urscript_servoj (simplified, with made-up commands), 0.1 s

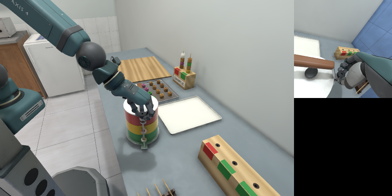R joints 93 19 115 8 16, 54 -552 1038, 17 -5 -98, -28 -96 0, 14, tips 10 34 123, 25 61 125, 6 64 125. Torso joints 665. Base. Camera -328 -638 1382, 80 14 -58, 15 -99 -2
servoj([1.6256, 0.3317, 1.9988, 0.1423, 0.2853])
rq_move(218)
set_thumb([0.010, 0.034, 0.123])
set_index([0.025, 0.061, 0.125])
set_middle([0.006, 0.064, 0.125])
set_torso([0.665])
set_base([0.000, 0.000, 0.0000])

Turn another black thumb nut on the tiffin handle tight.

servoj([1.6392, 0.3210, 2.0355, 0.0872, 0.4487])
rq_move(254)
set_thumb([0.023, 0.062, 0.110])
set_index([0.021, 0.047, 0.120])
set_middle([0.005, 0.048, 0.118])
set_base([0.000, 0.000, -0.0002])
